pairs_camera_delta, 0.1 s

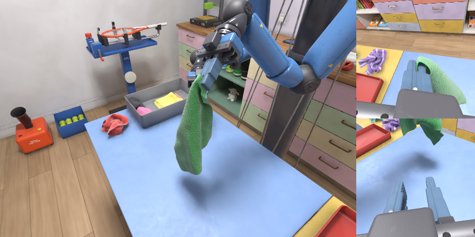R 86 -79 766, -2 87 -50, -100 1 5, 32. L 63 -82 452, -42 87 -28, -64 -6 77, 2. Base. Camera 607, -3 -79 -62

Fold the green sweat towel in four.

L: position x=-2 y=+0 z=+0 rotation rx=+0.3 ry=-1.4 rz=+0.2 grip=-2 | base forward=+0 left=+0 turn_left=+0.0
